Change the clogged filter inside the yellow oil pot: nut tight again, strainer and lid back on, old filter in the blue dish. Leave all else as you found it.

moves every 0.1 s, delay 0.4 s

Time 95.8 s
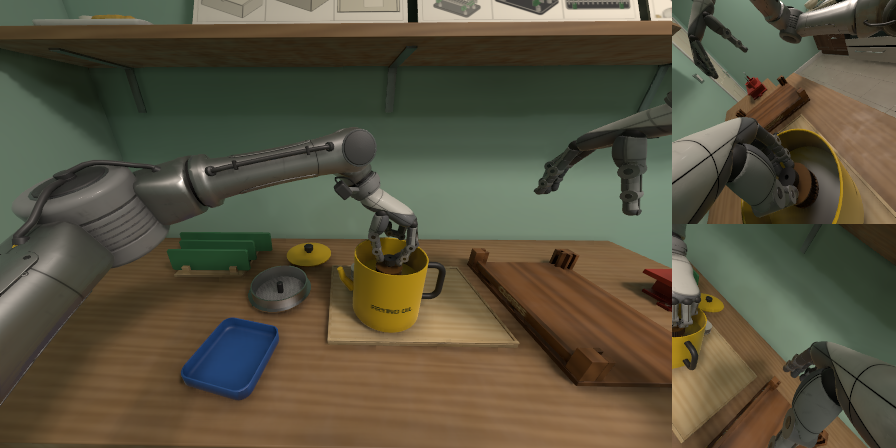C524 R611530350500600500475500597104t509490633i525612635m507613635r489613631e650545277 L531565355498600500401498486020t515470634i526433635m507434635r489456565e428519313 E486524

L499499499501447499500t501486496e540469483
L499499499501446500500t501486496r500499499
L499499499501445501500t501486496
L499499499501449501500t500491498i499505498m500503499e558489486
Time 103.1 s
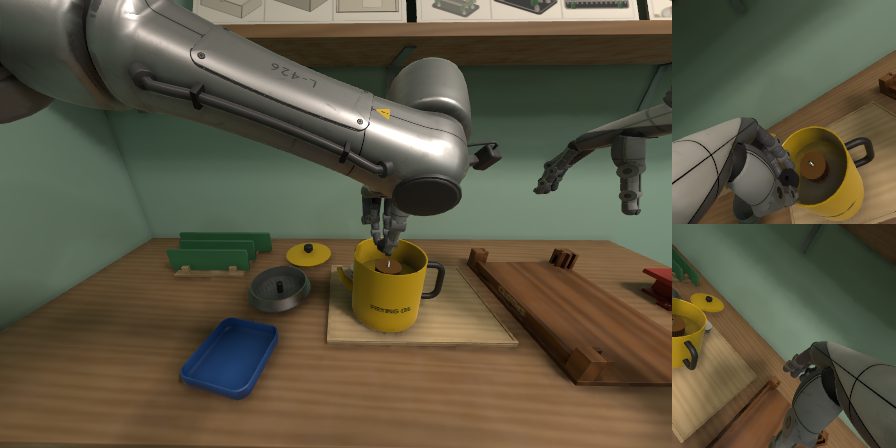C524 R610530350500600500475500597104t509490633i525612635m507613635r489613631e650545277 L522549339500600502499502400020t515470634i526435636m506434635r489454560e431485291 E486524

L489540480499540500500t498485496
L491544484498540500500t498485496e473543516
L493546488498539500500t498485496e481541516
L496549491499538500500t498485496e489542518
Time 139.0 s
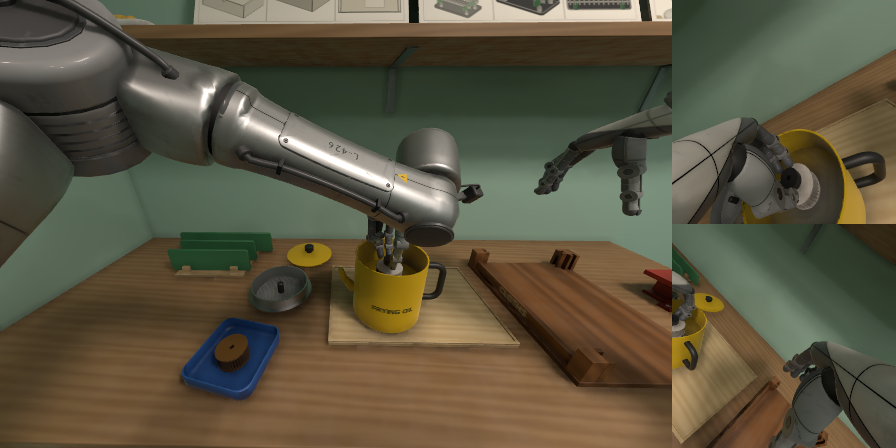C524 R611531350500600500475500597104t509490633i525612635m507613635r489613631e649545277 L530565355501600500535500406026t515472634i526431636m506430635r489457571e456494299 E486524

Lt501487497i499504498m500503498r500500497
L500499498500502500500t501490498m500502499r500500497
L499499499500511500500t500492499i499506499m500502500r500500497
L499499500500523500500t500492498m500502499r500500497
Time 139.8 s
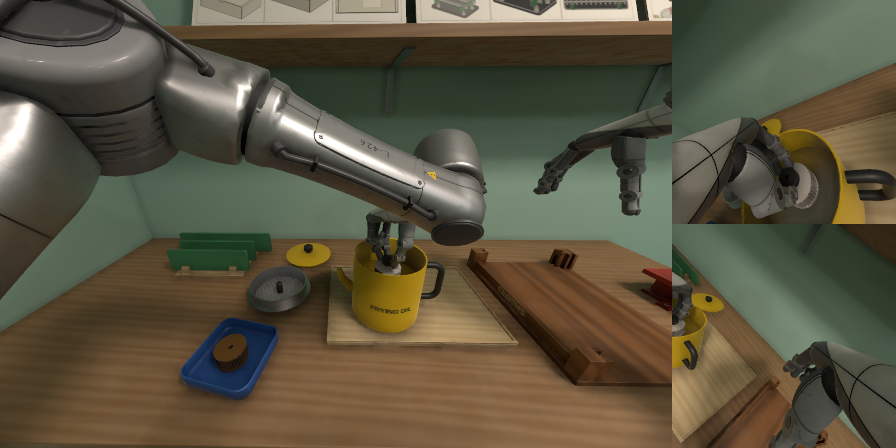C524 R610531350500600500475500597104t509490633i525612635m507613635r489613631e649545277 L530565355499600500533500405021t515470634i526433635m506433634r489457567e456494299 E486524

L500499498500554499500t500487497
L500499498499553499500t500487496r500499498
L501499498499553499500t500488496m500505498
L501499498500552499500t500488497r500498499e495555525
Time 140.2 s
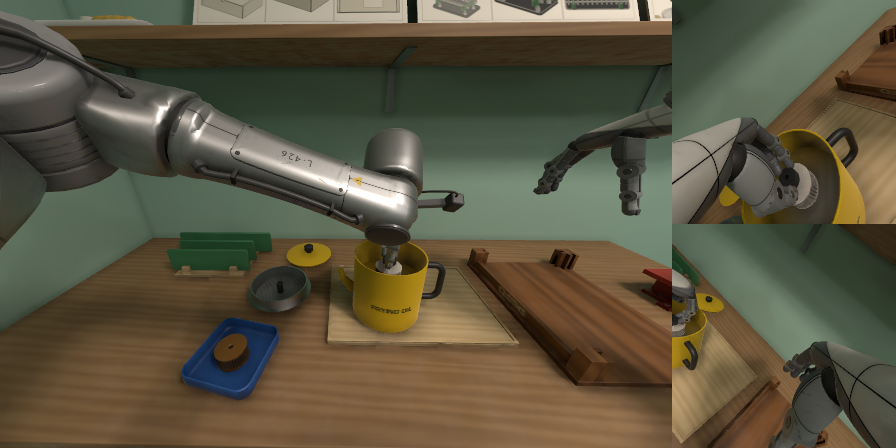C524 R611530350500600500475500597104t509490633i525612635m507613635r489613631e650545277 L531565355499600501458500409020t515469634i526433635m506433634r489456562e435501304 E486524

L500499498500553500500t500487497
L499499498499554500500t500486497m500503499
L500499497499555500500t500486496
L500500497499555501500t500488497i498506498e557517508
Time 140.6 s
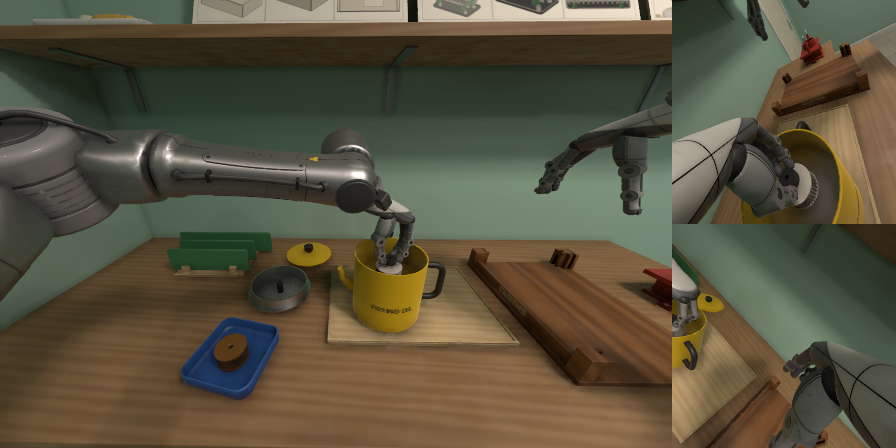C524 R611530350500600500475500597104t509490633i525612635m507613635r489613631e650545277 L531565355499600501406500466020t515470634i526434635m506434634r489454560e426519312 E486524

L500500496500546501500t500495499i499503499m500501499
L500500496500534501500t500501500i501500500m500500499
L499500497500520501500i501499500m500499500
Li500498500m500499500
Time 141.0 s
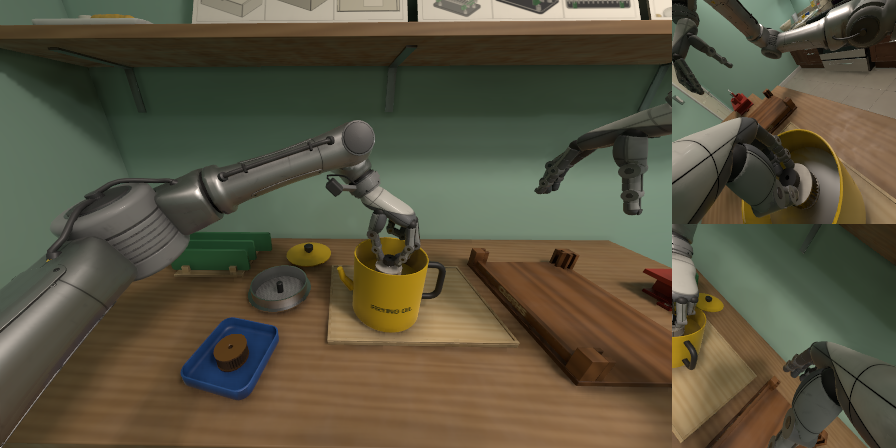C524 R611530350500600500475500597104t509490633i525612635m507613635r489613631e650545277 L531565355501600501411500545020t515470634i526433636m506434634r489453560e441533319 E486524

L498499498500501502500t500499500m500498501
Lt500501499i500497500m500497500
L499499498500491501500t499504499i500494500m500494500r500501502e493496500
L500499499500479501500i500493500m500494501r500502506
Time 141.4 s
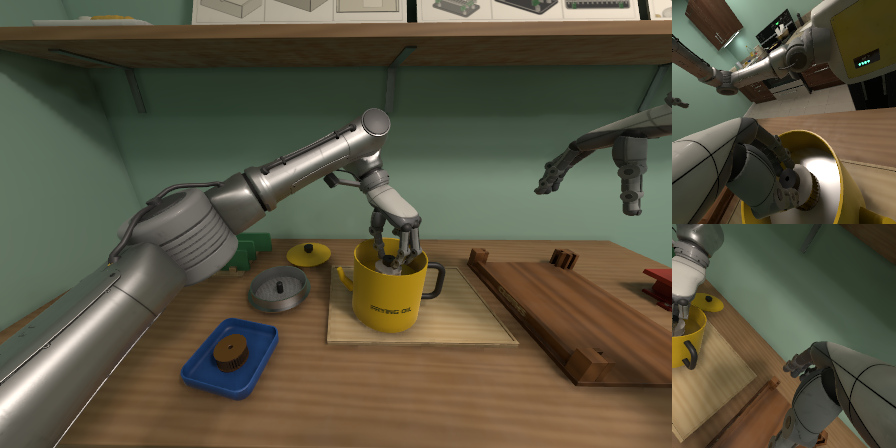C524 R611531350500600500475500597104t509490633i525612635m507613635r489613631e649545277 L531565354502600500430501572024t515473634i526433635m506433634r489453560e452535319 E486524

L499499500501464500500t500502500r500503507
L498499500501452500500t500499501r500502507e449486495
L497499499501446499500t500498501i499500500m500499500r500501505
L499498498501445498500t500498500
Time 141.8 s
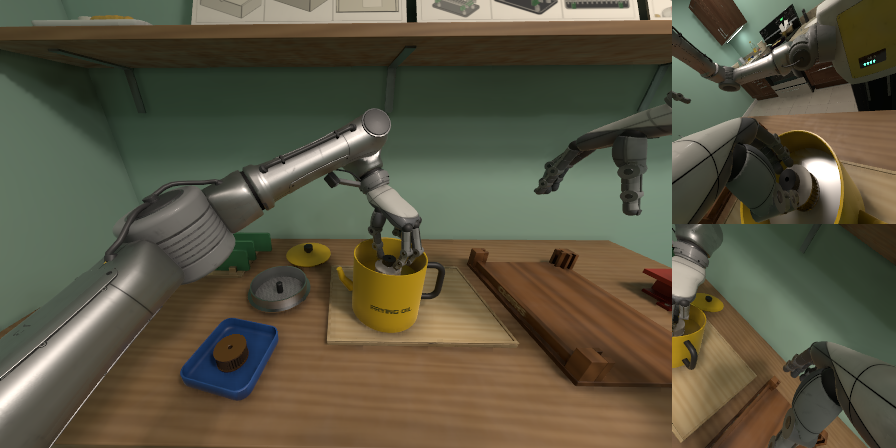C524 R610531350500600500475500597104t509490633i525612635m507613635r489613631e649545277 L531565354499600500421500561033t514476634i526426635m506427634r489454563e448533319 E486524

L500498498501446498500e478453478
L500499498501447498500t500499500
L499499498501448499500
L498499499501448499500
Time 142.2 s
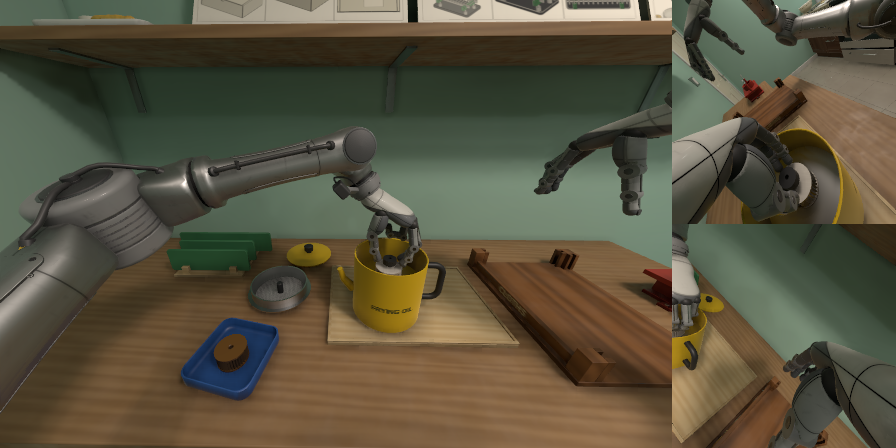C524 R611530350500600500475500597104t509490633i525612635m507613635r489613631e650545277 L531565355498600500401498489034t514475634i525425635m506425635r489457571e429523314 E486524

L498499499501447499500e533465482
L499499499501446500500
L499498499502459500500
L499498499502481500500e515504504
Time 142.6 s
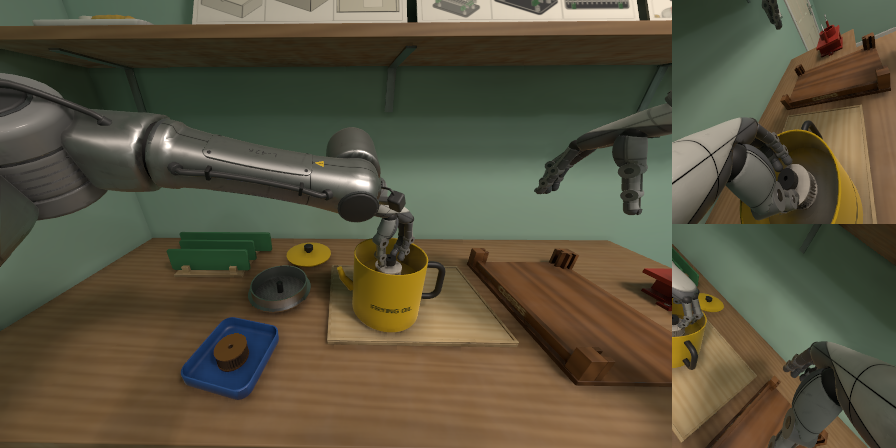C524 R611530350500600500475500597104t509490633i525612635m507613635r489613631e650545277 L531565355499600499438499422033t515474634i525425635m506425635r489457571e431502305 E486524

Le499517513
L497500500501487501500t501496500i500504500m500503500e510512509
L499500499500466501500t501495500i500505500m500505500
L501499497500457501500t501495500i500505500
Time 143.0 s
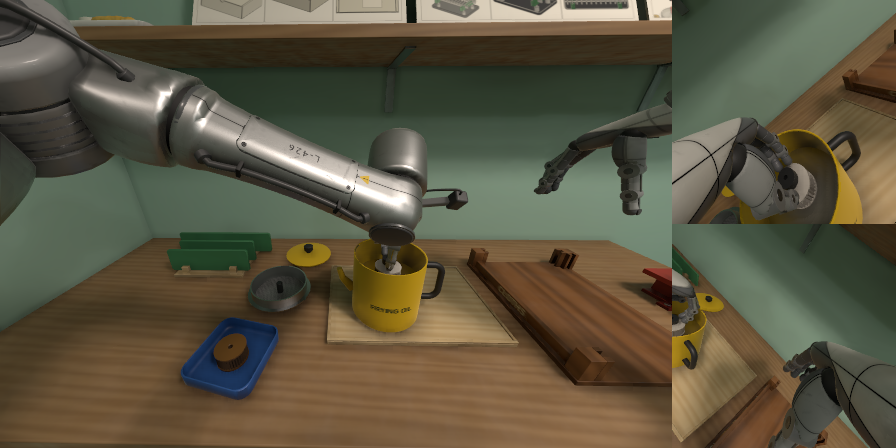C524 R610530350500600500475500597104t509490633i525612635m507613635r489613631e649545277 L531565355501600500489500401033t515474634i525425635m506425635r489457571e442496302 E486524

L502498497501463501500t500500499i500505500m500505500
L499499499501476501500t500501500i500505500m500505500
L497499499501488500500t500499500i500501500m501500500
L498499499t501493499i500502499m500501499
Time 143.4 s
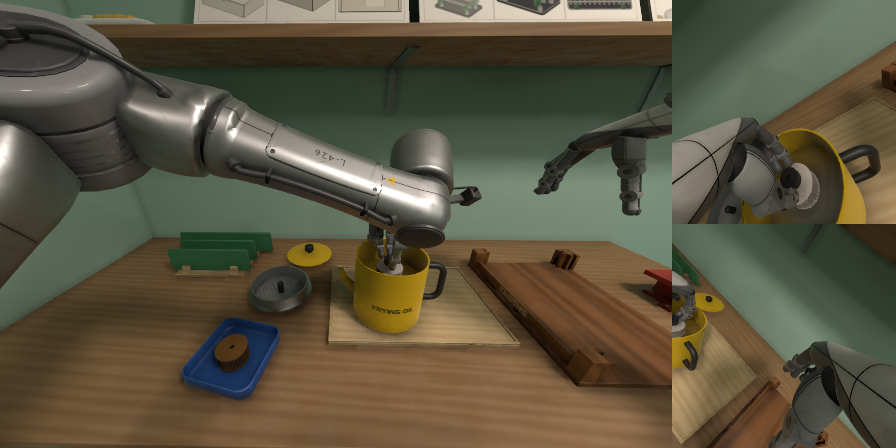C524 R611530350500600500475500597104t509490633i525612635m507613635r489613631e650545277 L531565355501600499521499402027t515472635i525429636m506429635r489457571e448498303 E486524

L499499498500500501500t501488497i499504498m500503498r500500497
L500499498500507501500t501485496i499507498m500505498e498499500
L500499499500518500500t501486496i499507498m500505498r500500497
L499498500500531500500t500491498i499506498m500504499r500500497
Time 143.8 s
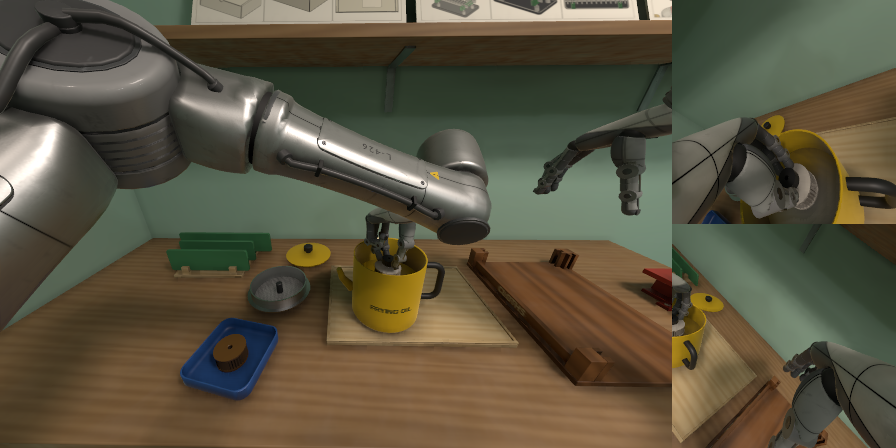C524 R610531350500600500475500597104t509490633i525612635m507613635r489613631e649545277 L530565355501600501549500413024t515471634i526432636m507431635r489457571e459497301 E486524

L499498500500544500500t500491498r500500497e456510510
L500499499500552499500t500489498r500500497
L500499498500555499500t501487497i499506499r500499497
L500499498500555499500t501486496i499507498m500505498r500499497e456528513
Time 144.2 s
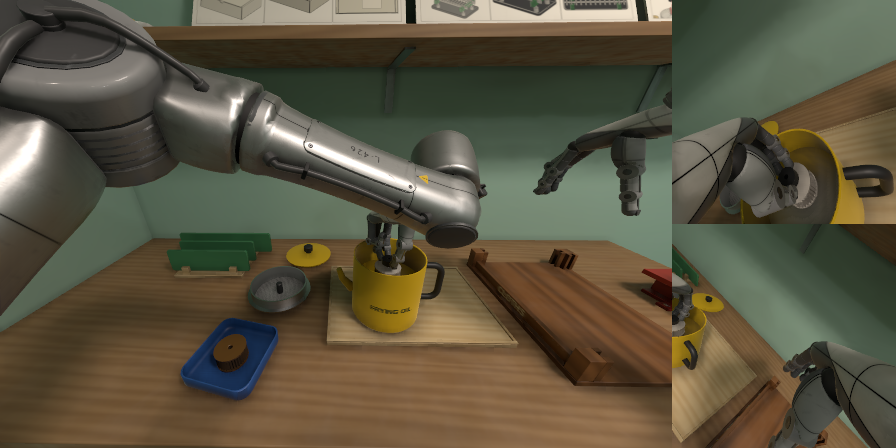C524 R610531350500600500475500597104t509490633i525612635m507613635r489613631e649545277 L530566355499600500525500403021t515469634i526432635m507433635r489456567e452497302 E486524

L500499498499555499500t501486496
L500499498499555499500t501487497r500499498
L500499499500554499500t500487497
L500499498500553499500t500487496r500499499
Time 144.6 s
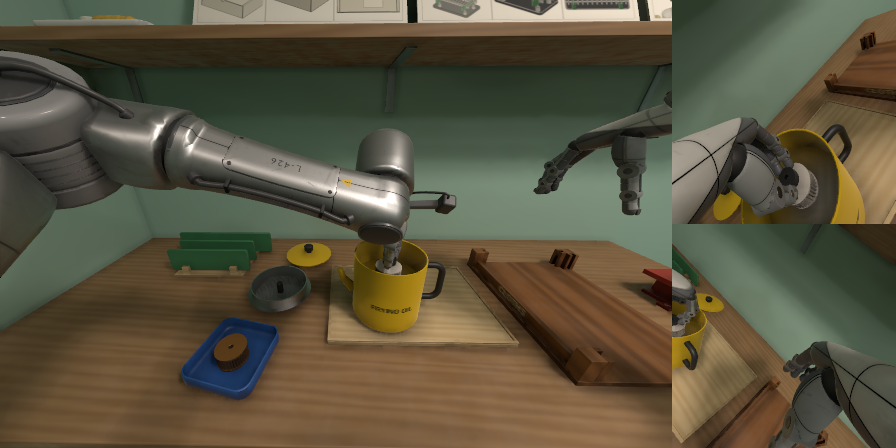C524 R611530350500600500475500597104t509490633i525612635m507613635r489613631e650545277 L531565355499600501449500414020t515469634i525432635m507433635r489456563e432506307 E486524

L500499498499553500500t500486496r500499499
L500499498499555500500t500486496
L500499497499555500500t500486496e551525512
L500499497499550500500t500492498i499504499m500503499e557508505
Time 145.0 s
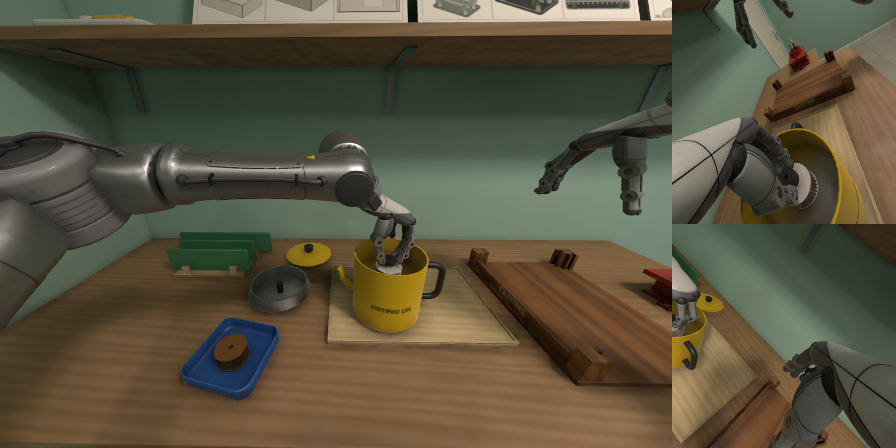C524 R611530350500600500475500597104t509490633i525612635m507613635r489613631e650545277 L531565355499600501403499477020t515469634i525433635m507433635r489454561e427522314 E486524

L500499496499539501500t500499500i500501500m500501500
L500499496499526501500t500501500i500499500m500499500
hold
L499499498500503502500t500499500i500498500m500498500
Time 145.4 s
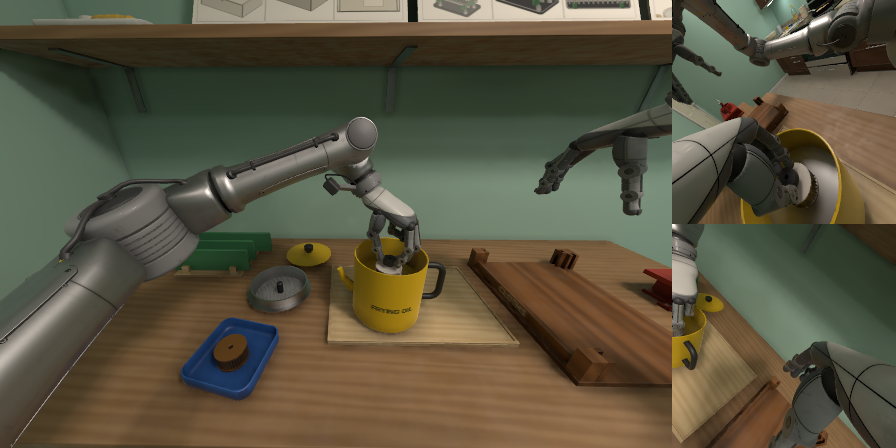C524 R611531350500600500475500597104t509490633i525612635m507613635r489613631e650545277 L531566354501600501415500553021t515469634i526432635m507433635r489454560e444533319 E486524

Lt500500499i500498500m500498500
L499499498500495501500t500503499i500495500m500495500
L499499498500484500500i500495500m500495500r500502505
L499499499501471500500t500502500i500496500m500496500e466495500
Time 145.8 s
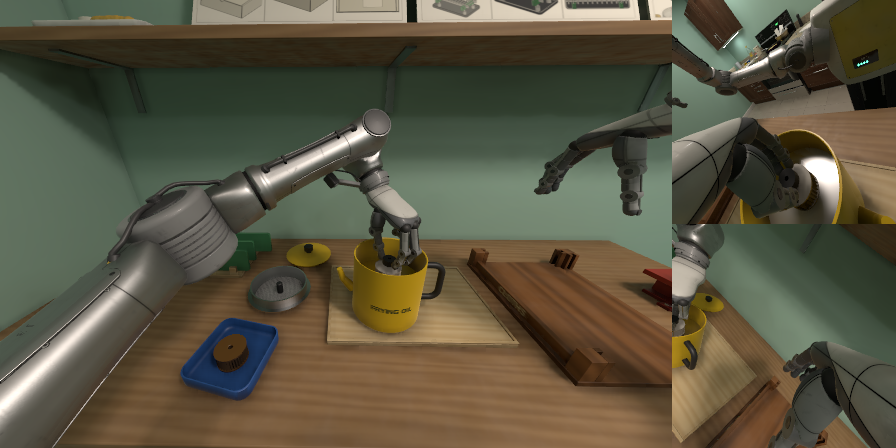C524 R611530350500600500475500597104t509490633i525612635m507613635r489613631e650545277 L531566354501600500430500571025t515472634i526431635m507432635r489454560e453534318 E486524

L498499499501457500500t500500501r500501506
L499498499500448499500r500501506e450478491
L499498499500445498500t500499500r500501505
L499498499501446498500m500499501r500501504
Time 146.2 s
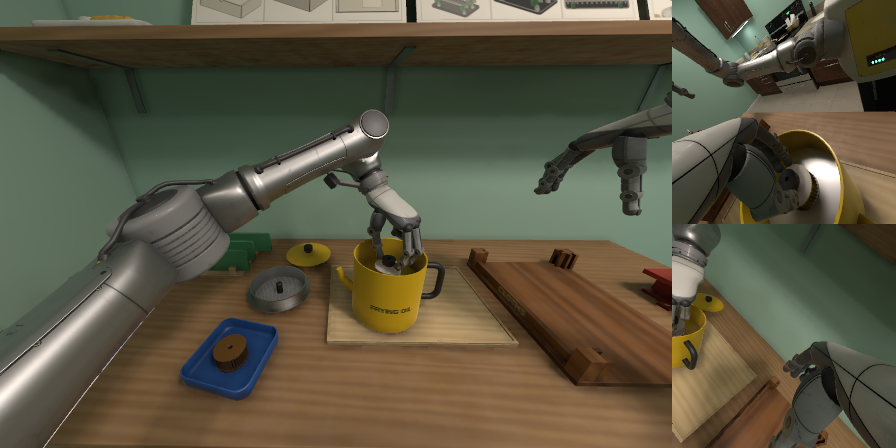C524 R610530350500600500475500597104t509490633i525612635m507613635r489613631e649545277 L531566354499600501416499554033t514475634i526426635m507426635r489456564e445532318 E486524

L500499498501448498500r500500502e490444473
L500499498501449498500
L498499498501450499500e520448472
L498499498501450499500
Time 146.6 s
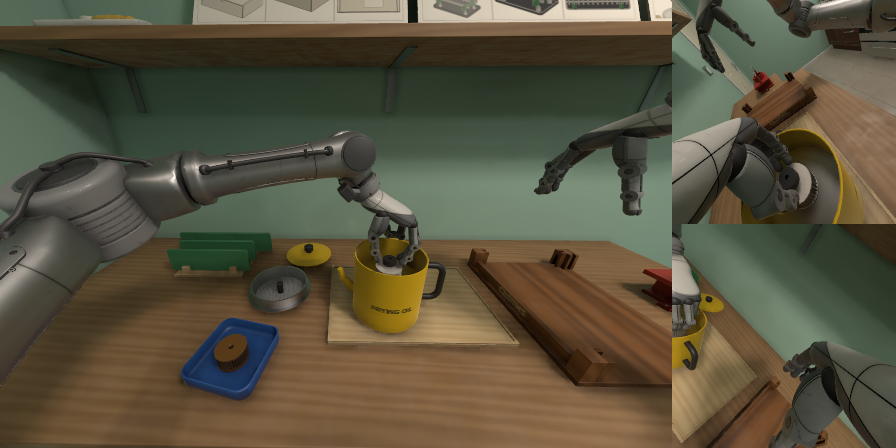C524 R611530350500600500475500597104t509490633i525612635m507613635r489613631e650545277 L531565355498600500403498478033t515474634i526425635m507425635r489457570e428519313 E486524

L498499499501448499500
L499499500501450500500e546476484
L499499500501468501500e531491494
L499498499502488501500e508509507
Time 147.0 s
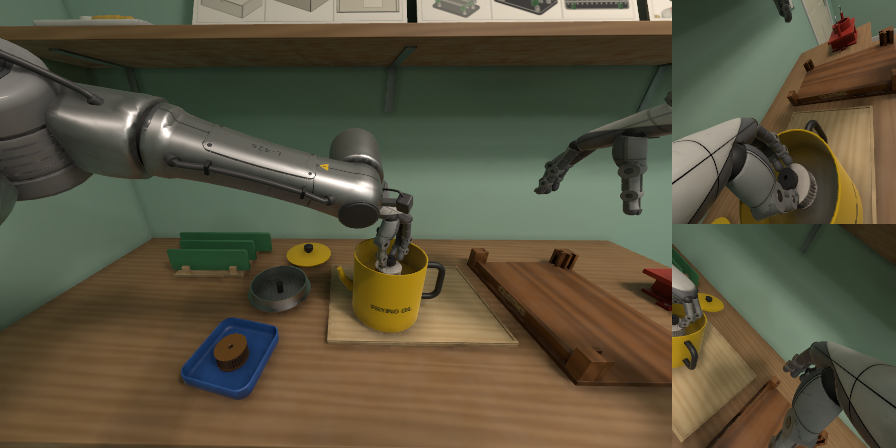C524 R611530350500600500475500597104t509490633i525612635m507613635r489613631e650545277 L531565355500600499444499417033t515474634i526425635m507424636r489457571e434496301 E486524

L498499499501495500500t500499500m500502499e498518514
L497499499500479500500t501496500i500504500m500506499e516512509
L499499499500459500500m500505500
L502499497500458501500t501496500i500504500m500504500
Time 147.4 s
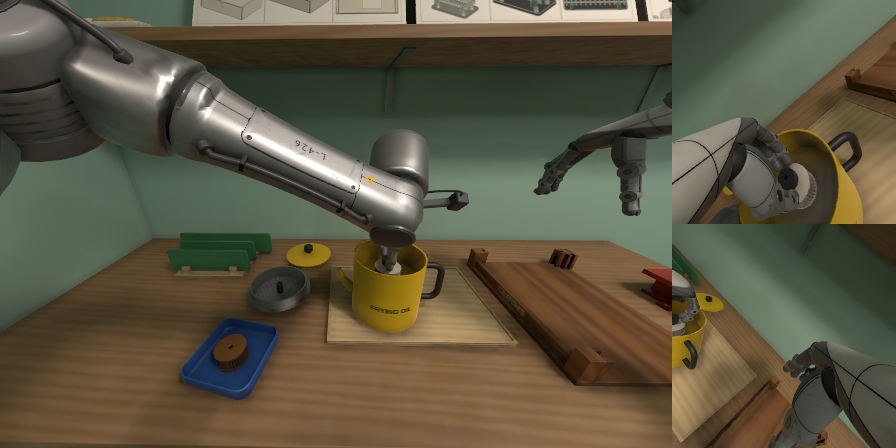C524 R610531350500600500475500597104t509490633i525612635m507613635r489613631e649545277 L530565355500600500489500401033t515474634i526425635m507424636r489457571e444492299 E486524

L502499497501468501500t500501500i500504500m500504500
L498500499501481501500t500502500i500504500m500505500
L497500499i500505500m500501500
Lt500496500i500501500m500501499
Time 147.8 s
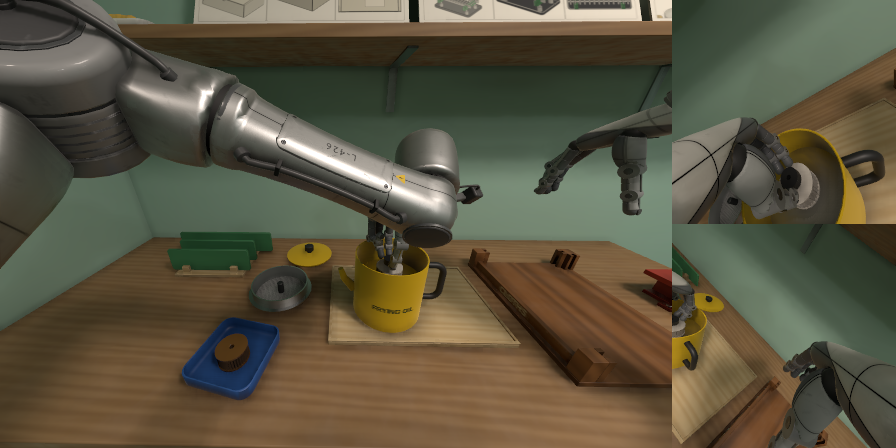C524 R611530350500600500475500597104t509490633i525612635m507613635r489613631e649545277 L530565355501600500534500406025t515471634i526429635m507430635r489457571e456494299 E486524

Lt501490498i499502499m500503498r500500498
Lt501486497i499504498m499505498r500500497
Lt500491498m500504499r500500497
L499498499500505500500t500491498i499506498m500505498r500500497
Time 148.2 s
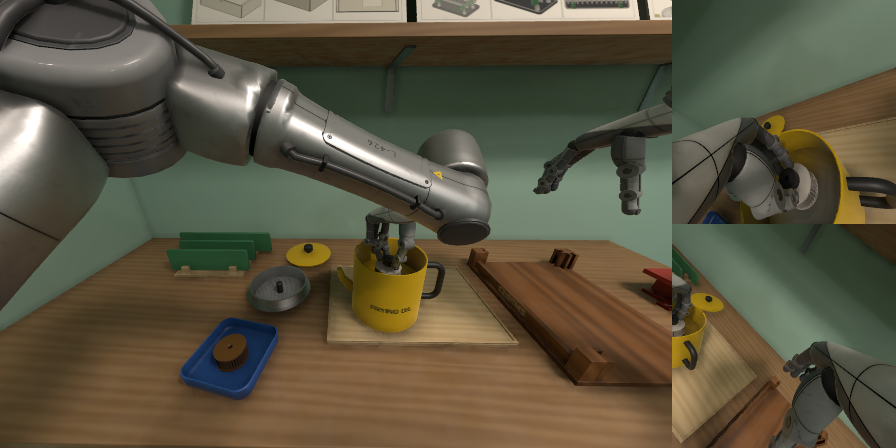C524 R610530350500600500475500597104t509490633i525612635m507613635r489613631e649545277 L530565355500600501549500413025t515473634i526433636m507432635r489457571e461494298 E486524

L500498499500516500500t500491498r500500497
L500499499500529500500t500491498m500504499r500500497e472502507
L500499499500543500500t500491498r500500497
L500499499500552499500t500490498r500499497e448515514
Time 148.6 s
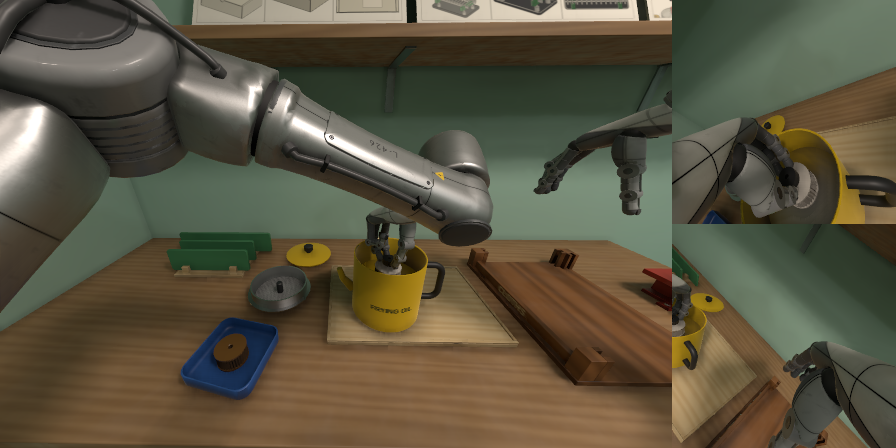C524 R610530350500600500475500597104t509490633i525612635m507613635r489613631e649545277 L530565355500600501548501412021t515470634i526432635m507433635r489457568e461494298 E486524

L500499498499554499500t500488497i499506498m500505498r500499497
L501499498499554499500t500487497i499507499m500506498
L501499498500553499500t500487496i499508498r500499498
L501499497500553499500t500486496
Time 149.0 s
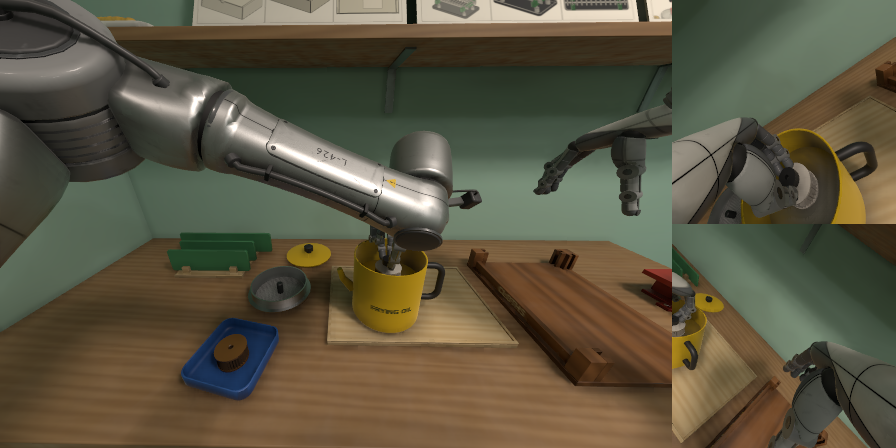C524 R610531350500600500475500597104t509490633i525612635m507613635r489613631e650545277 L531566355499600501489500401021t515470634i525432635m507433635r489456564e443497302 E486524

L501499497500552499500t500486496m499506497r500499499e487549522
L500499498499552500500t500486496i499507498r499498499
L499499498499553500500t500486496i499506498
L500499497499555500500t500486496m500505498
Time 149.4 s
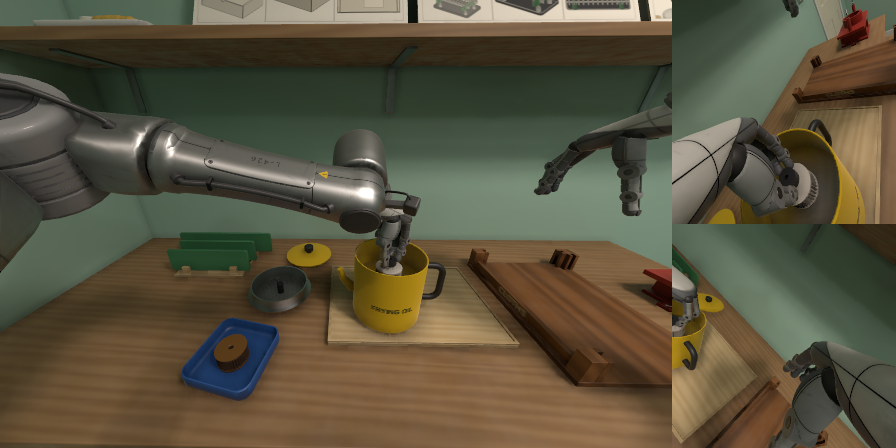C524 R611531350500600500475500597104t509490633i525612635m507613635r489613631e650545277 L531566355499600501421500439021t515470634i525433635m507433635r489455561e428510308 E486524

L500499497499556501500t500486496
L500499497499552501500t500491498i500504499m500503499e559513506
L500499497499542501500t500498500i500501500m500501500
L499499496500529501500t500501500i500499500m500499500
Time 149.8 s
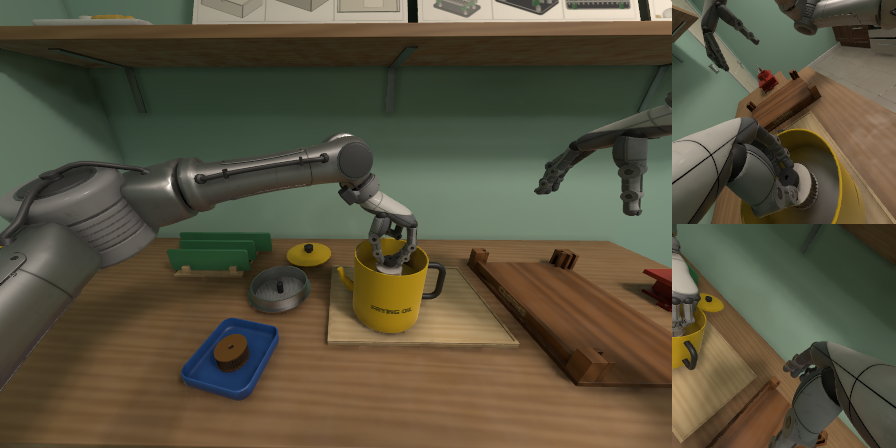C524 R611530350500600500475500597104t509490633i525612635m507613635r489613631e650545277 L531566355500600501401500514021t515470634i525433635m506434634r488453560e432530317 E486524

L499499497500514501500
L499499498500504502500t500500499i500499500m500498500
Li500498500m500498500
L499499498500497501500t500502500i500496500m500496500
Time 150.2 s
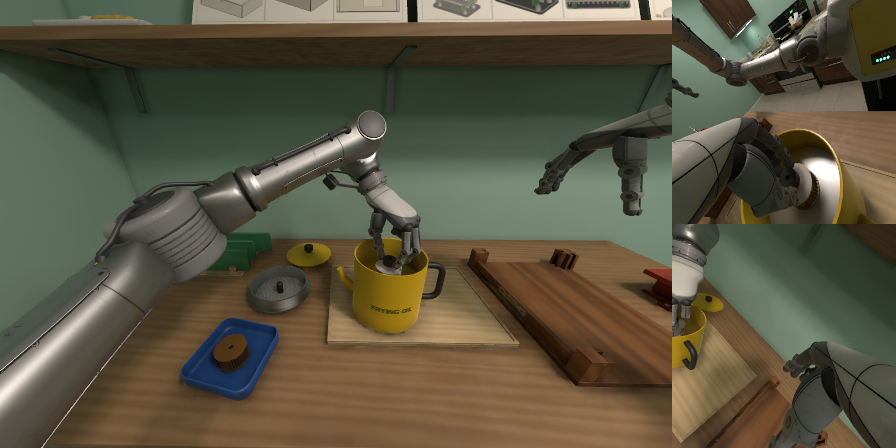C524 R611531350500600500475500597104t509490633i525612635m507613635r489613631e649545277 L531566354502600500428501569023t515472634i526432635m506434635r488453560e451535319 E486524

L499499498500487501500t499503500i500496500m500496500e486497500
L498499499501474501500t500503500
L498499499501459500500t500501500i500498500m500498500r500501502
L498499499501449499500t500499500i500498500m500497500r501503506e448483493
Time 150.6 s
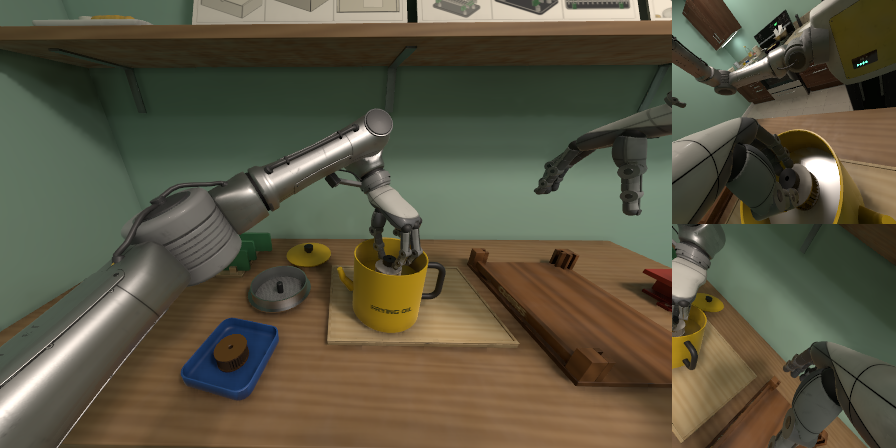C524 R611530350500600500475500597104t509490633i525612635m507613635r489613631e649545277 L531566354500600500429500570027t515474634i526430635m506431635r488453560e453534319 E486524

L499499499500445498500t500498500i500498500r501503507
L499498498500445498500r500502507e469458481
L500498498501446498500r500501505
L499499498501448499500
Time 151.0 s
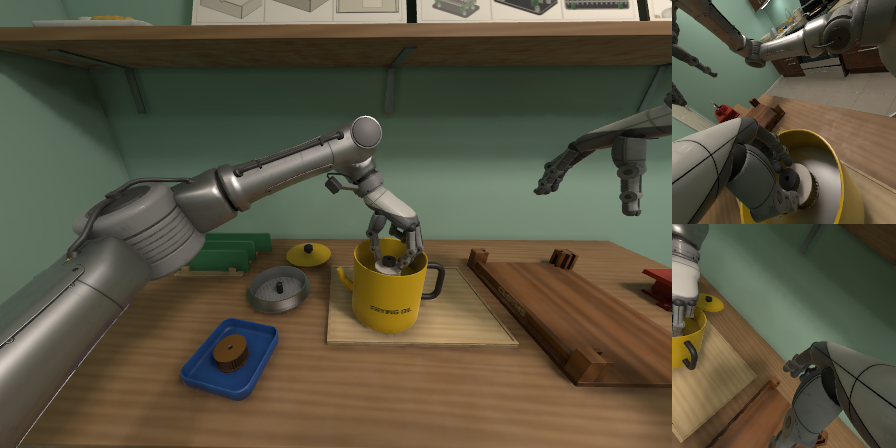C524 R610531350500600500475500597104t509490633i525612635m507613635r489613631e650545277 L531566355498600501402498522033t514475634i526426635m506427635r489455563e435530317 E486524

L499499498501449499500r500500502
L499499499501447499500
L499499499502446499500e538467483
L499499499502449500500
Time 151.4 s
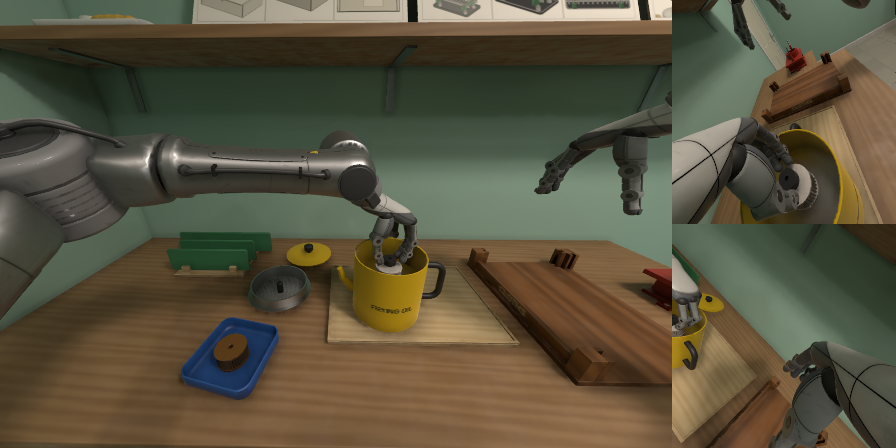C524 R611530350500600500475500597104t509490633i525612635m507613635r489613631e650545277 L531565355499600500412499453033t515474634i526425635m506425635r489457570e427514311 E486524

L499499499502468501500e529492496
L499499499501488501500e508510508
L497499500500495500500i500501500e500517512
L497499500500479500500t501496500i500504500m501504500e519507504
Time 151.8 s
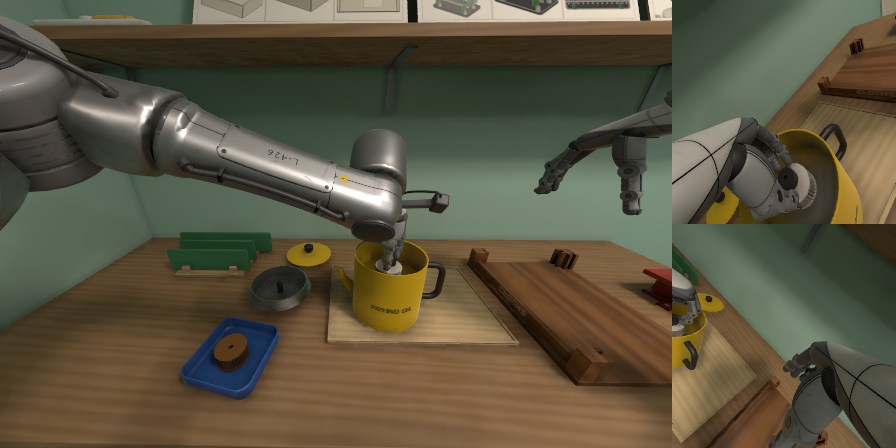C524 R611530350500600500475500597104t509490633i525612635m507613635r489613631e650545277 L531566355500600499470500404033t515474634i526425635m506425635r489457571e437498302 E486524

L499499498500460500500
L502499497501458501500t501496500i500504500m500504500
L501499498501467502500t500502500i500504500m500504500
L498499499501481501500i500504500m500504500
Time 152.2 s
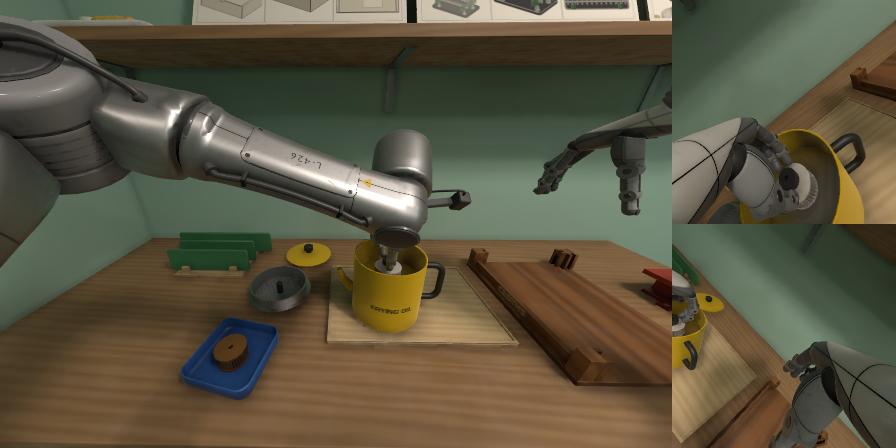C524 R610530350500600500475500597104t509490633i525612635m507613635r489613631e650545277 L531565355501600500502500400031t515473634i526427635m506426635r489457571e445499303 E486524

L497499499500493500500i500505500m500499500
Lt500498500i499500500m500501500
L500499498500501501500t501492499i499502499m500502499r500500499
L501499498501511501500t501487497i499504498m500506498r500500497
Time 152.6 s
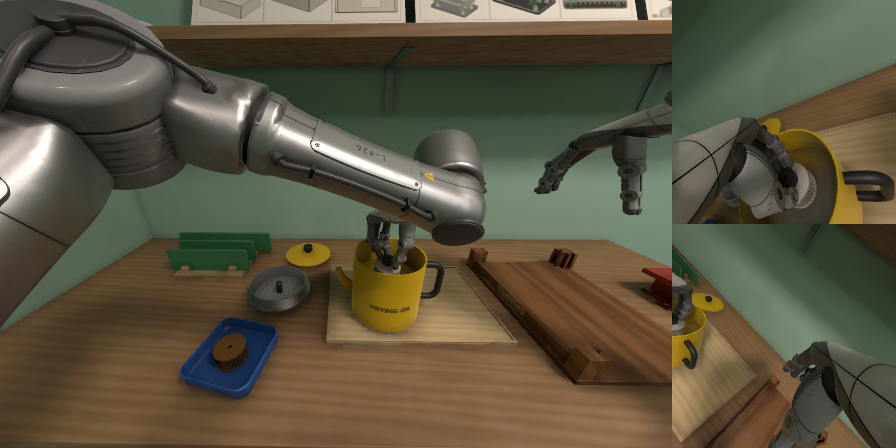C524 R610530350500600500475500597104t509490633i525612635m507613635r489613631e649545277 L530565355500600500548500412026t515473634i526432635m507431635r489457571e458497301 E486524

L500499499501523500500t500493499i500503499m500502499e480500504
L499499499500536499500t500494499i500505499m500503499r500500497
L500499499500548500500t500492498r500500497
L499499499500554500500t500491498m500504499r500500497e449520514
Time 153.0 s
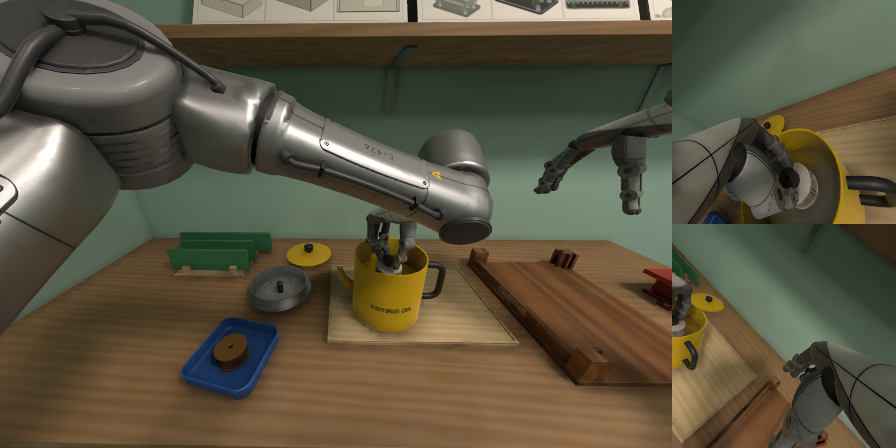C524 R610530350500600500475500597104t509490633i525612635m507613635r489613631e649545277 L530566355499600500543501410022t515470634i525432635m507432635r489457570e458497301 E486524

L499499498499555499500t500489497i499505498m500505498r500499497
L500499498499555499500t500488497r500499497
L500499499500555499500t500487497i499508498m499507498r500499497
L500499499500554499500t500487497i499507498r500499497
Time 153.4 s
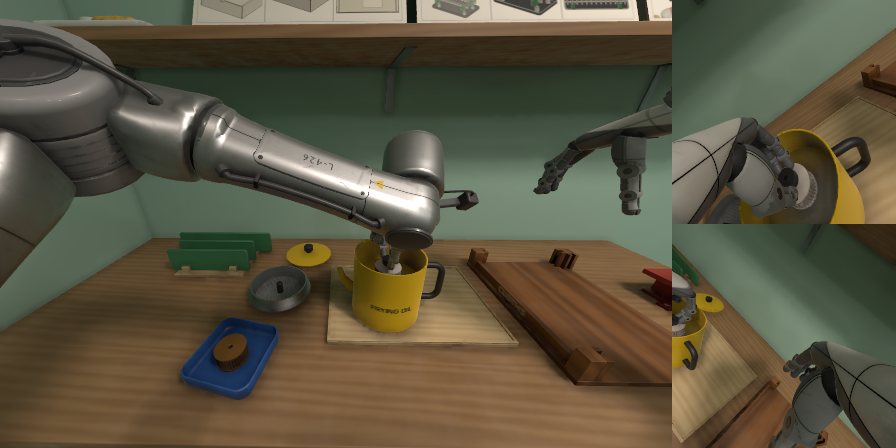C524 R610530350500600500475500597104t509490633i525612635m507613635r489613631e650545277 L531566355499600501479500402021t515470634i526433635m507432635r489457566e440501305 E486524

L500499498499553499500t500487497
L500499498499554499500t500487496m500506498r500499498
L499499499499555500500t500486497r500498499
L499499498499555500500t500486497
